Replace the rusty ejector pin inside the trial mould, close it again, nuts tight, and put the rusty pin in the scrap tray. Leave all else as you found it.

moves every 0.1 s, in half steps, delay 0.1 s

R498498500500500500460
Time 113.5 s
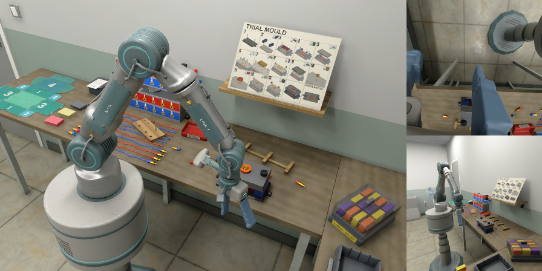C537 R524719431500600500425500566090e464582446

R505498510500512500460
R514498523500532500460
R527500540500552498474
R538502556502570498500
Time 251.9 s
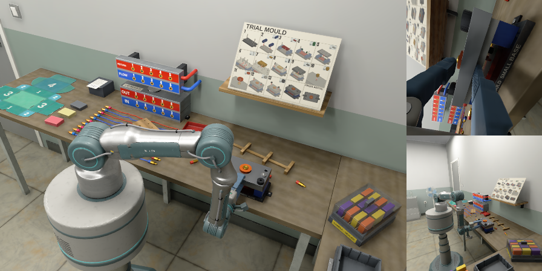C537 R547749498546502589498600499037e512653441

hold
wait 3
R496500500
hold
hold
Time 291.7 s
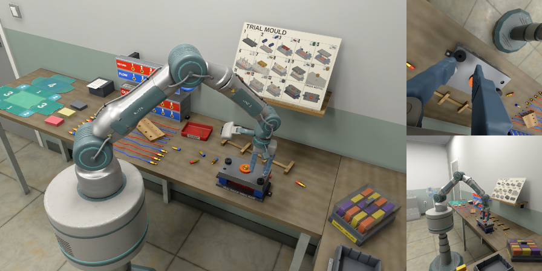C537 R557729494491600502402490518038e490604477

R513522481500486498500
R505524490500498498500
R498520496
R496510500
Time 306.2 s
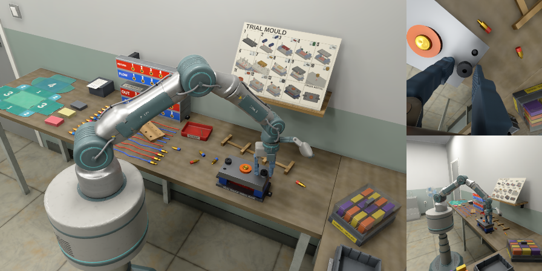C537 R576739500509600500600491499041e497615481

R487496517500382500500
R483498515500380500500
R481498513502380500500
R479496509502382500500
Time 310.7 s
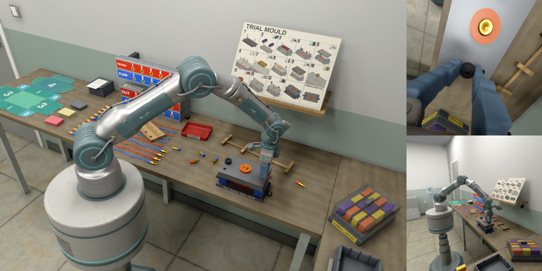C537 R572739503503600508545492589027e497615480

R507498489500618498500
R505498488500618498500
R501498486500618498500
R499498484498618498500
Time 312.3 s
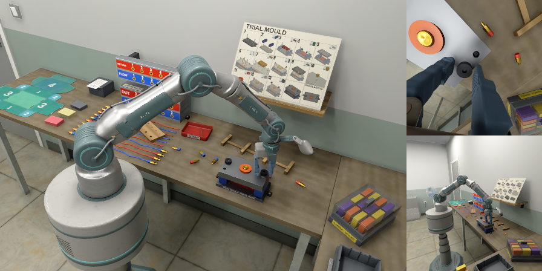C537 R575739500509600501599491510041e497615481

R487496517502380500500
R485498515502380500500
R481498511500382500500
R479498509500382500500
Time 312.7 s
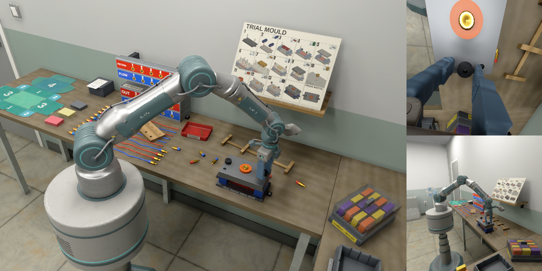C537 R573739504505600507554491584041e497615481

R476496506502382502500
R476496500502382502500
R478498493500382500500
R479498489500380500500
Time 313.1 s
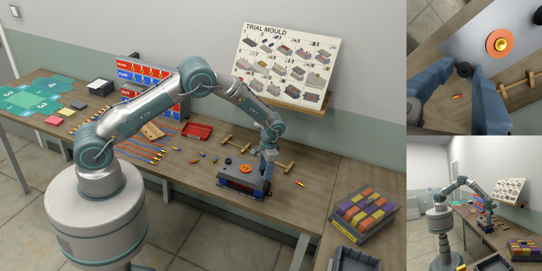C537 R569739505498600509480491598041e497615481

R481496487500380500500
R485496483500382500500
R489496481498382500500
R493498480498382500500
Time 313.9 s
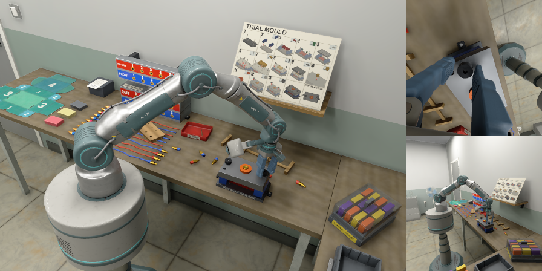C537 R566739497493600496414491450041e497616481

R513496487498382500500
R513498491500388498500
R510498497500414498500
R506496502500446498477
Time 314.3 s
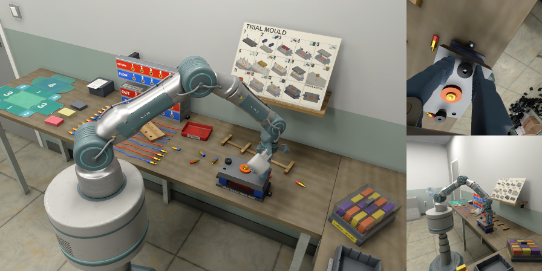C537 R569739495498600492480492402041e497616482

R502496506498474500500
R500496506
hold
hold
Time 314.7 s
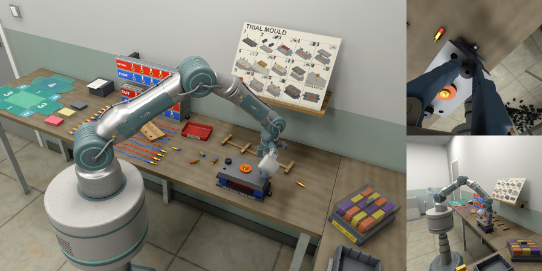C537 R570739496499600491498491400027e497616482

hold
hold
R490496501502550498500
R484496503502598498500
R484496505500618500500
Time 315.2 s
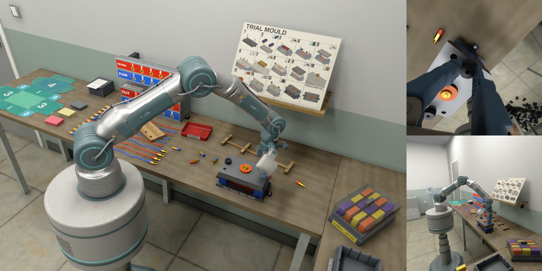C537 R570739496499600491494491401027e497616482

R485496509500618502500
R487496511502618500500
R491496513502618500500
R493496515502618500500
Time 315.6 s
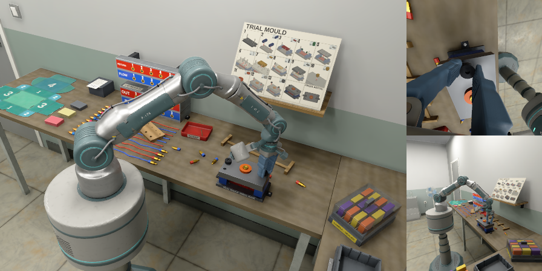C537 R567739498493600495414491450027e498617482

R497496514502618500500
R501496514502618500500
R503496514502620500500
R507496512502620500500
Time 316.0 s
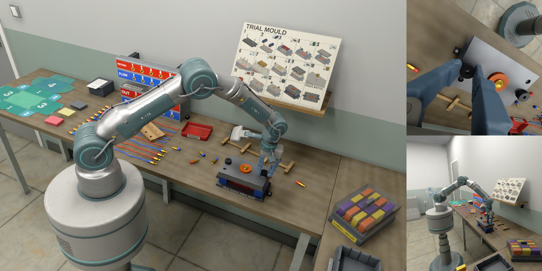C537 R567739501491600502407491536027e498617481

R509496509502618498500
R511496507502618498500
R512496505502618498500
R512496501502618498500
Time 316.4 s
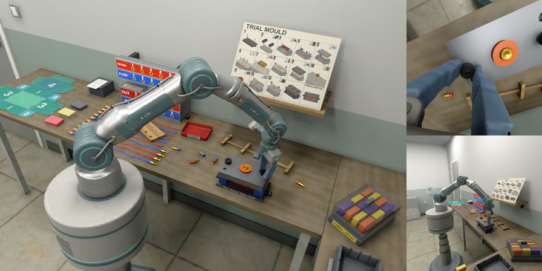C537 R569739503496600508470491595027e498616480

R512496497500618498500
R512496493500618498500
R509496491500618498500
R507496487500618498500
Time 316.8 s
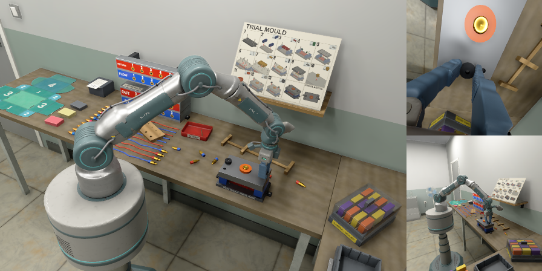C537 R572739503503600508545492589027e497615480

R505496486500618498500
R501496486500618498500
R499496484500618498500
R495496484498620500500
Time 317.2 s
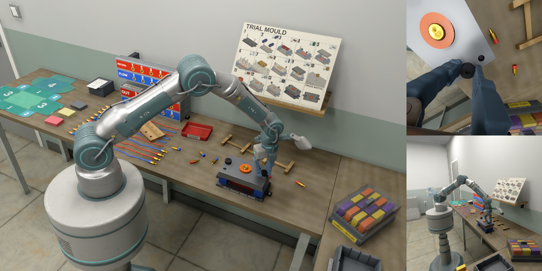C537 R574740501508600503597492521027e496614481

R493496484498614500500
R491496489498586500500
R493496492498556500514
R498496494498528500500
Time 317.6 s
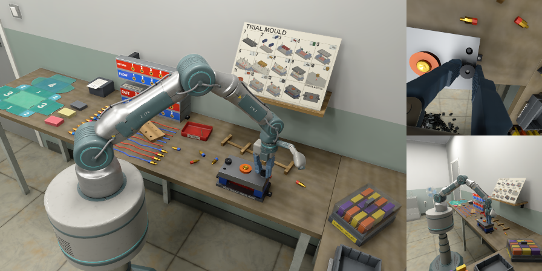C537 R573740498507600495580492441027e496615482

R502496496498500500500
R506498502500450500500
R509498509500404500500
R505498516500384500500
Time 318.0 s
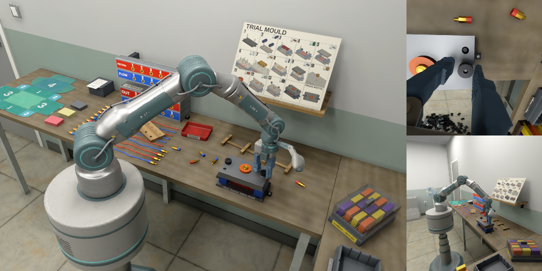C537 R574739497506600494573491432041e497615482

R501498520500382498500
R497496520502382498500
R491496521502382500500
R487496517500380500500
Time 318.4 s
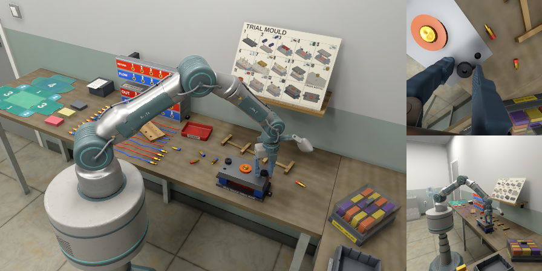C537 R575740501508600502597491521041e497615481

R483498515500380500500
R481496513502382500500
R479496509502382500500
R478496503502382500500
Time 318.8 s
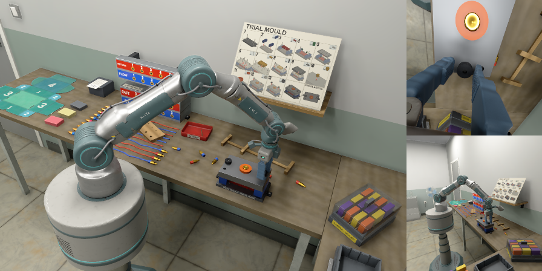C537 R573740504505600507554492584041e497615481

R476498500500382502500
R478498493500382502500
R479498491500380500500
R481496485500380500500
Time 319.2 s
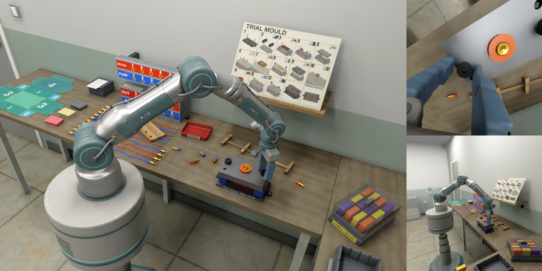C537 R568740504496600508459491591041e497616481

R483496483500382500500
R489496481500382500500
R493498480498382500500
R499498480498382500500
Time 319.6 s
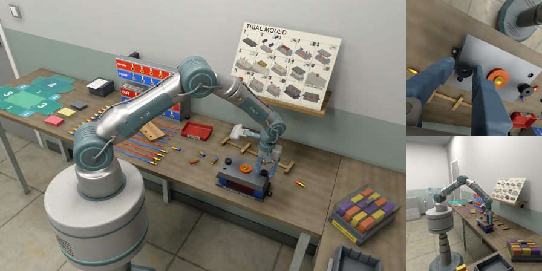C537 R566739501492600503403492525041e497616481

R503498480498382500500
R507496480498382500500
R509496483498382500500
R513496489498382500500
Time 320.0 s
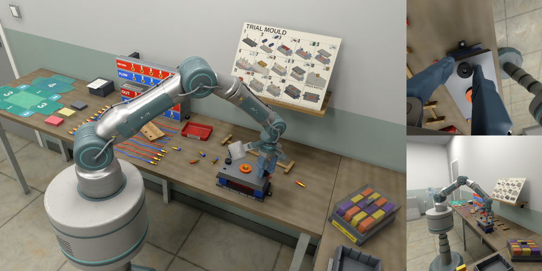C537 R567740497493600495420491441041e498616481

R513498491498388498500
R510498497500414498500
R506496502500446498477
R502496506498474498500
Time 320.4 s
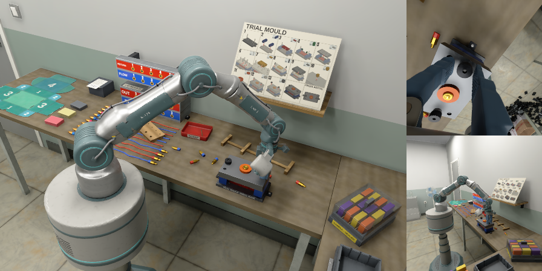C537 R569740495498600491480491402041e497616482

R498496506
R498496502500500500500
hold
hold
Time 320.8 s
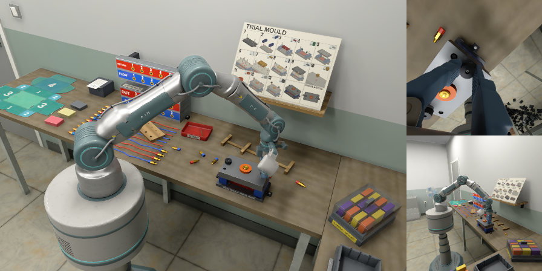C537 R570740496500600491498491400027e497616482

hold
hold
R492496501500548500500
R486496503500598500500
R484496505500616500500
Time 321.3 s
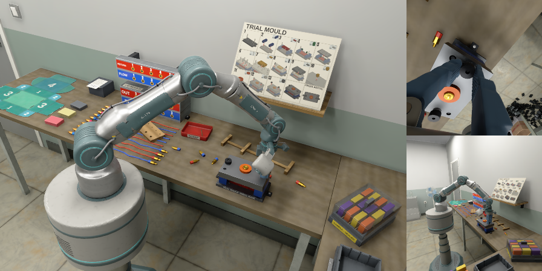C537 R569740496498600491474491404027e497616482

R485496509500616500500
R487496511500618500500
R491496513500618500500
R493496515500616500500
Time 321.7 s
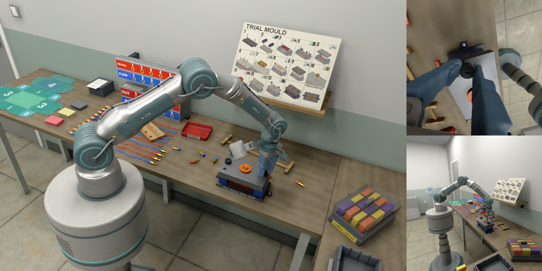C537 R567740498492600496409491459027e498617482

R497496514502616500500
R499496514502616500500
R503496514502616500500
R505496512502616498500
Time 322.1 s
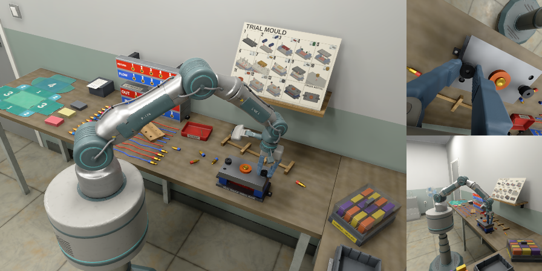C537 R567740501491600503410491543027e498617481

R509496509500616498500
R511496507500616500500
R510496505502616500500
R512496501502614498500
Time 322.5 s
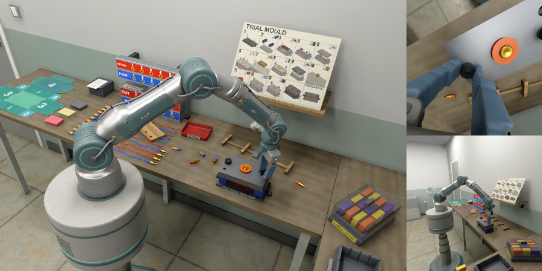C537 R569740503496600508465491593027e498616480

R512496499500616498500
R512496495500616498500
R510496493500612498500
R506496494500586498500
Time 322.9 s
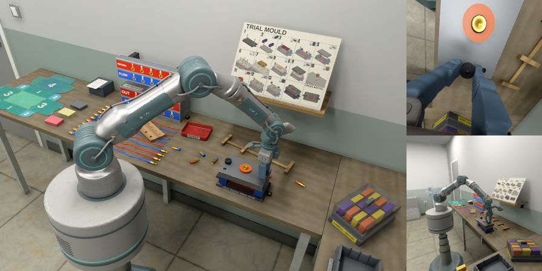C537 R573740503504600507557492582027e497615480

R504496494500560498500
R502496494500550498500
R502496494500548498500
R500496494500548498500
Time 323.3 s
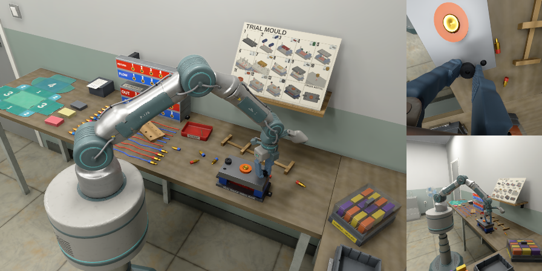C537 R574740501507600504588492548027e497615481

R500496494500546498500
R500496496500536498500
R498496496500526498500
R498496498502522498500
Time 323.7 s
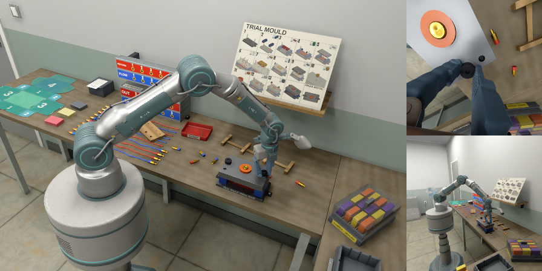C537 R574740501508600502597492525027e497614481

R496496500500494500500
hold
hold
hold
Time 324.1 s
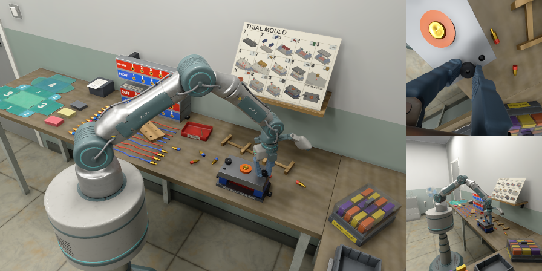C537 R574740500508600502597492523027e497615481

hold
R500496502500498498511
R502496504
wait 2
R498498498502500498500
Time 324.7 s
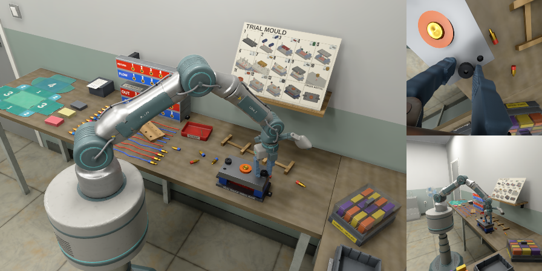C537 R575740501508600502597492524038e497615481

hold
hold
R496496500
hold
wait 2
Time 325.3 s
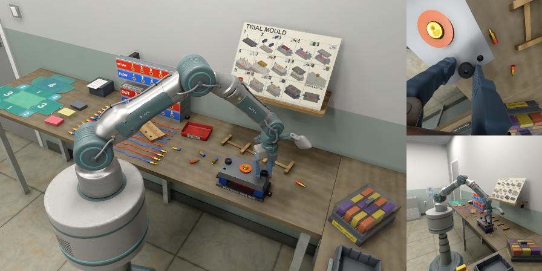C537 R575740501509600502597491524038e497614481

R498476500
R496454500500500500540
R494434496500500500540
R491428491500500500540
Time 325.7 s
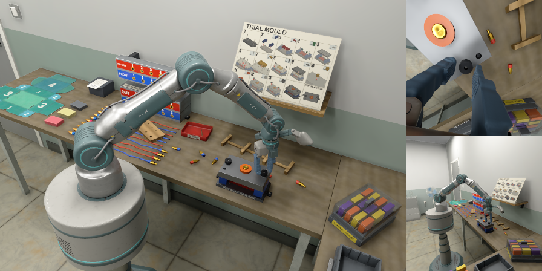C537 R575734501509600502597491524038e495612481

R484424473500500500540
R475428456500500500536
R473438450
R473452454
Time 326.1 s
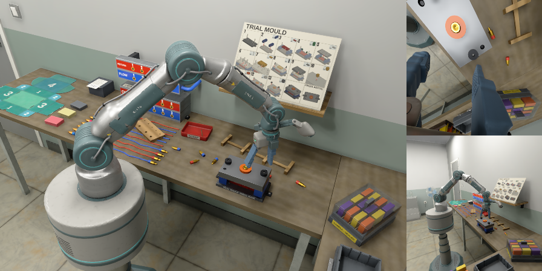C537 R571718494510600503597490524089e488602477

R480466465498500502500
R486478477
R493488490
hold
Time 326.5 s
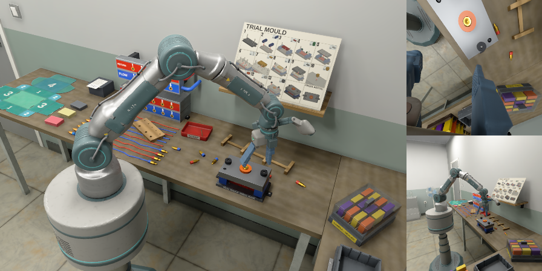C537 R568712488509600502597491524090e483596472

hold
hold
hold
hold
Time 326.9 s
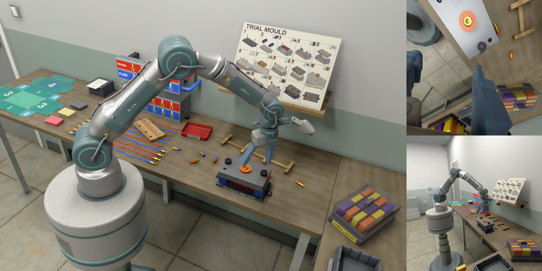C537 R568712488509600502597491524090e483596472

hold
hold
hold
hold
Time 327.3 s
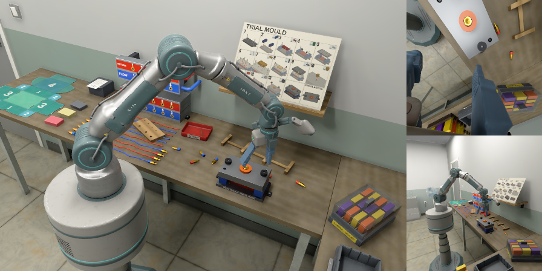C537 R568712488509600502597491524090e483596472

done
